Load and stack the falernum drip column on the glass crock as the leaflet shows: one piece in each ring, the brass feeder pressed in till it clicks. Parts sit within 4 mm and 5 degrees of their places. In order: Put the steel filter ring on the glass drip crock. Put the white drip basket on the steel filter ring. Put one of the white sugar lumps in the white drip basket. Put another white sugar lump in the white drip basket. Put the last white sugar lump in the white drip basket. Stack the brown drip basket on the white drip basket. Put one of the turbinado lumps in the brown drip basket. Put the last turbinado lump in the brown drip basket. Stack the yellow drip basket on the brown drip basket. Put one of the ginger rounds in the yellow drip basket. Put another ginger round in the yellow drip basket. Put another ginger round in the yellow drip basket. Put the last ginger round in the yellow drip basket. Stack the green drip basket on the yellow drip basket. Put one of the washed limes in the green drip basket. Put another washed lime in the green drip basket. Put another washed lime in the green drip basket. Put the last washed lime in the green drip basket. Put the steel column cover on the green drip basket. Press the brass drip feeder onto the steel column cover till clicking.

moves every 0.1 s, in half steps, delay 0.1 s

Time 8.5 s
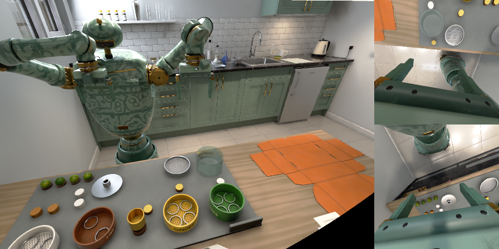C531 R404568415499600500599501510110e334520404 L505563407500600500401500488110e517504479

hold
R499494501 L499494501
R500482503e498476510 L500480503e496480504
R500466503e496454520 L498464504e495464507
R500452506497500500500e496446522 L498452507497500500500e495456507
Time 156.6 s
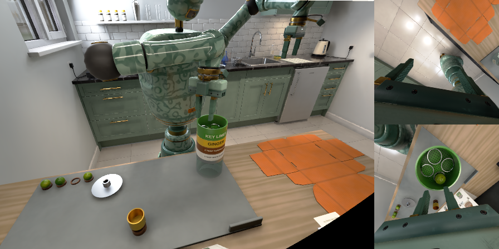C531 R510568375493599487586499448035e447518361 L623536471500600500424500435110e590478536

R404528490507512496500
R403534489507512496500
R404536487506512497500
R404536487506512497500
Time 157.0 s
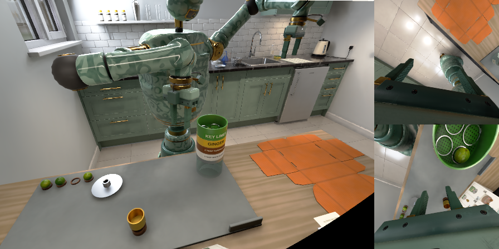C531 R489575373495600492580499440044e424525363 L623536471500600500424500435110e590478536

R406534486506512497500
R406534486506512497500
R404534487506510497500
R404534487504510496500
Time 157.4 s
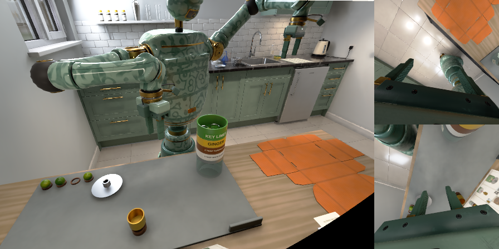C531 R468583370498600497575500434044e400530373 L623536471500600500424500435110e590478536

R403532489504510496500
R404532493504510496500
R402532497504512496500
R404532499504512496500e445502588
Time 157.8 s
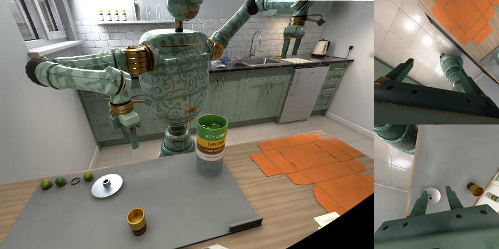C531 R446590368502600501569499428044e380531392 L623536471500600500424500435110e590478536

R404532501504510496500e454500589
R405532503506510495500e462498583
R405532503504512496500e473498574
R405536503504512496500e477500570
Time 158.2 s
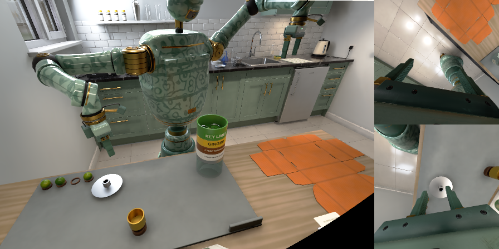C531 R425597369507600505563500422044e370531412 L623536471500600500424500435110e589478536

R404538501504512496500e483500562
R408540500504512496500e489502548
R419552501503510494500e494506529
R431562498503510494500e498518515
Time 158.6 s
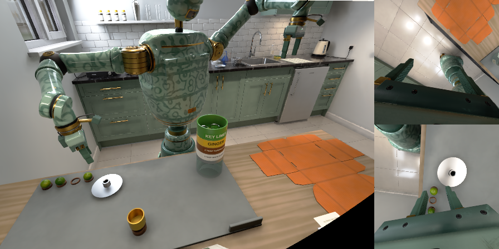C531 R405607370512599508555500417044e366531425 L623536471500600500424500435110e590478536

R455558498503508497500
R480546499501506499500
R494524500
hold
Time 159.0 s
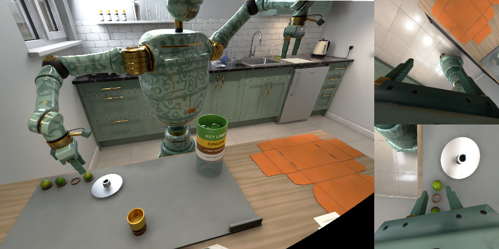C531 R397619370515598509551500414044e366534426 L623536471500600500424500435110e590478536

hold
hold
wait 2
R503516500
R504532499
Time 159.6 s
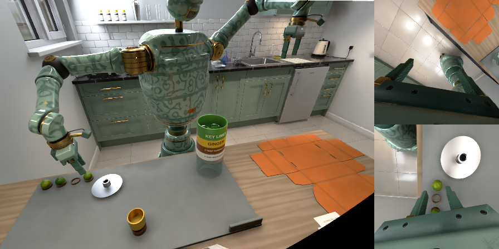C531 R397619369515598509551500414044e366535426 L623536471500600500424500435110e590478536

R501540499e503520489
R500540500500500500497e503522492
R500532500
R500522500500500500497
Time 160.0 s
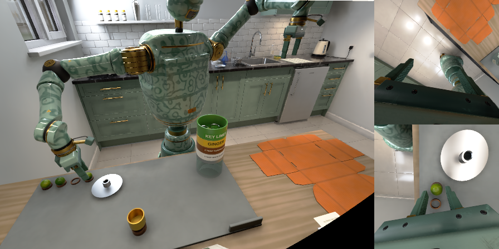C531 R397627369515598509551500414041e367538424 L623536471500600500424500435110e590478536

R500510500
R500502500500500500497
hold
R499500501500500500497
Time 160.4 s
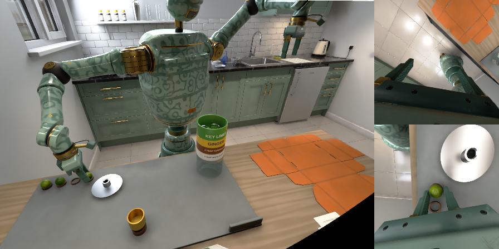C531 R397630369515598509551500414035e367539422 L623536471500600500424500435110e590478536

hold
R500500500500500500497
hold
R500498500
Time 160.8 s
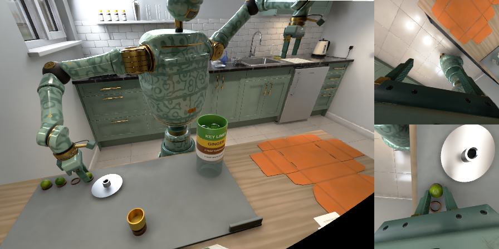C531 R397630369515598509551500414031e367539422 L623536471500600500424500435110e590478536

hold
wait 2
R500472500
R501444501500498500500
R506422503e493472522
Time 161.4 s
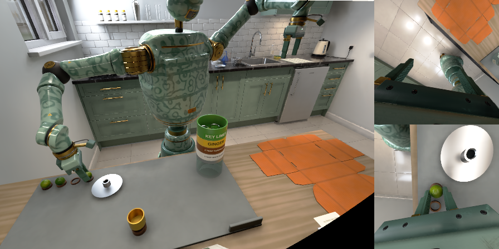C531 R397628369515598509551500414030e367538423 L623536471500600501424500435110e590478536

R511406503500496500500e495474524
R524402505500494500500
R541408506500492500500
R562422508501490499500
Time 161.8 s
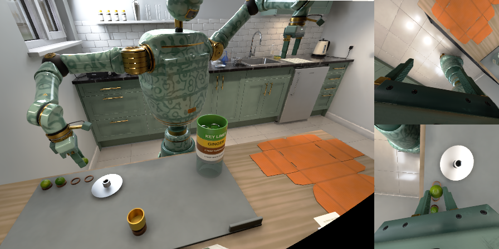C531 R400608370515599509554500416030e366531428 L623536471500600501424500435110e590478536

R580438511501490499500e505494473
R592454511501488499500e507504461
R597466508500488500500e512506445
R600470509500490500500e517508436
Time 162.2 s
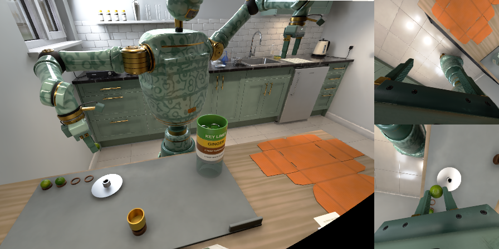C531 R416594371514599510560500420030e366529423 L623536471500600500424501435110e590478536

R599472510501490499500e521508432
R597472508501490499500
R597472508501490499500
R599470510500490497500
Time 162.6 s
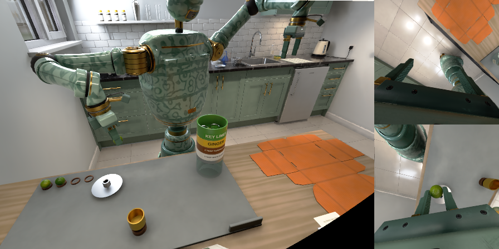C531 R438588373512599511566500425030e372530407 L623536471500600501424500435110e589478536

R600472514500488497500
R598472516501490499500
R597472517500490500500
R598472518499490499500e580494421
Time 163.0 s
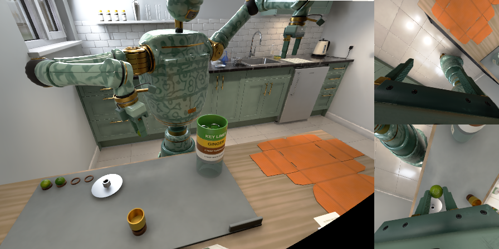C531 R460582375512599513572501431030e384531387 L623536471500600501424501435110e589478536

R595472521500490497500e591488430
R595472524501490499500e592484437
R595472524501490499500e601488445
R597470523500488497500e604490454
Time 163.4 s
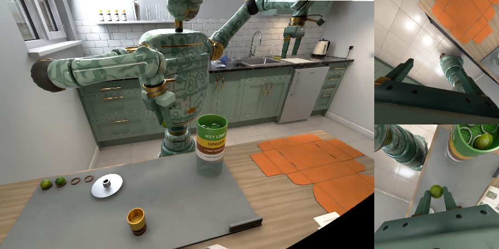C531 R481576380510599513577501436030e404528371 L623536471500600501424501435110e590478536

R594472520500488497500e601486465
R595470521500490497500
R595472521500490500500
R595478518500488500500
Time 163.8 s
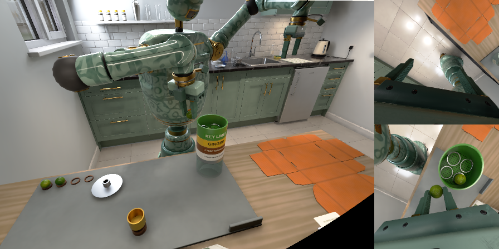C531 R503569384510599514582500443030e428525362 L623536471500600501424501435110e589478536

R590488515500490497500
R565506511500492497500
R535520506500494497500
R514516501
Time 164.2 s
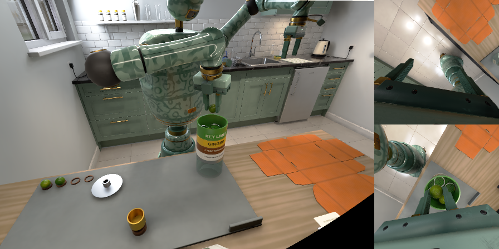C531 R521567387508599515586501450030e448523361 L623536471500600501424500435110e590478536

hold
R500500500500500500500
hold
hold
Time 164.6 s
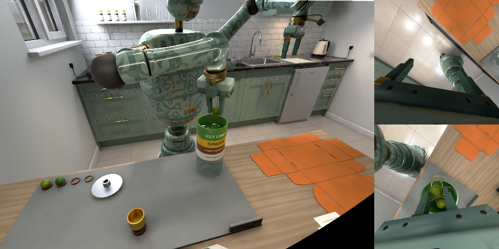C531 R523569387509598515587500451030e450524361 L623536471500600500424500435110e590478536

hold
hold
hold
R497522500
R497544500
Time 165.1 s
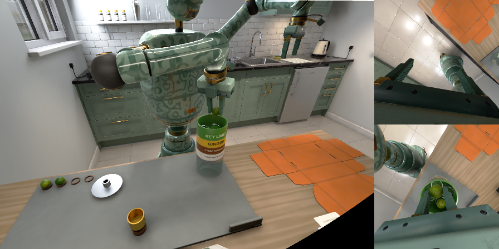C531 R524570387509598515587500451030e450524361 L623536471500600500424500435110e590478536

R499552499
R499548499
R499536501
R500522503
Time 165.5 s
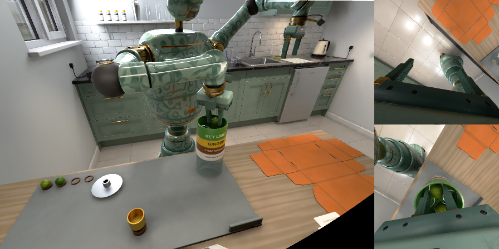C531 R523581387509598515587500451030e449530361 L623536471500600500424500435110e590478536

R500510500
R500502500500500500505
hold
hold
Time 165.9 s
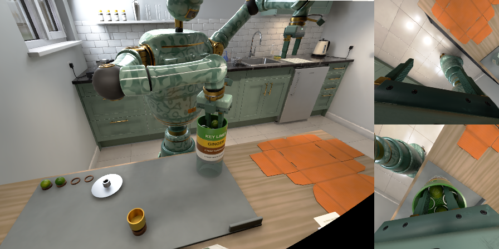C531 R523583387509598515587500451035e449531360 L623536471500600500424500435110e590478536

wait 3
R499492501
R499484501
R500472500
R500464500
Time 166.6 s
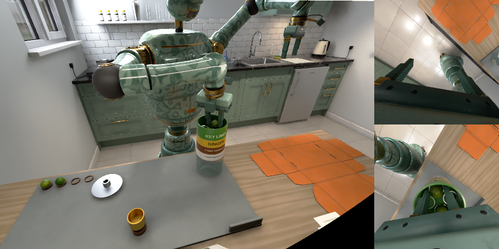C531 R523581387509598515587500451035e449530360 L623536471500600500424500435110e590478536

R499456501
R494452500500500500509
R478454496499506501500
R452462492497512503500
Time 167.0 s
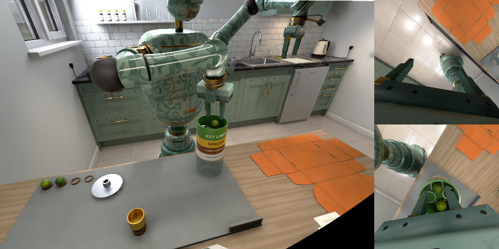C531 R523572387509598515587500451044e449525361 L623536471500600500424500435110e590478536

R423482484494516503500
R402504476494520503500
R395518471494522505500
R397524470495520507500
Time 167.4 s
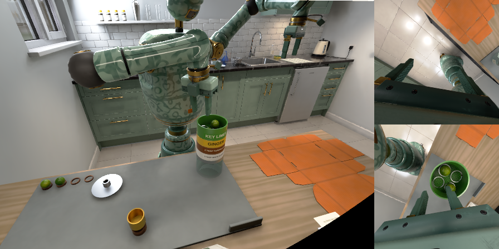C531 R507568384509599511580499441044e433523361 L623536471500600500424500435110e590478536

R397526467495520507500
R397526467494520505500
R394524467494520505500
R394524467495518507500
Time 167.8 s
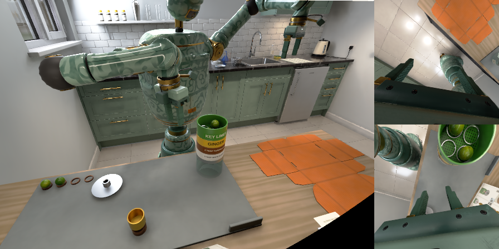C531 R485573377507600505570499429044e410526368 L623536471500600500424500435110e590478536

R395524469495518507500
R394522470495520507500
R391522475497520506500
R391522478497518506500
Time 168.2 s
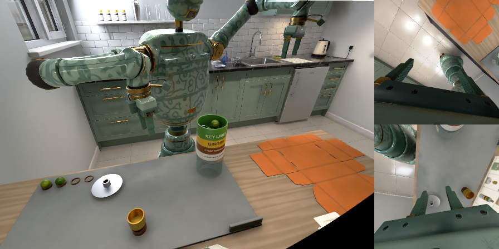C531 R462578371503600502559499419044e389530382 L623536471500600500424500435110e590478536

R390524481497518508500
R392524485497518508500e444508584
R389522491497518508500e452508587
R388522494497518508500
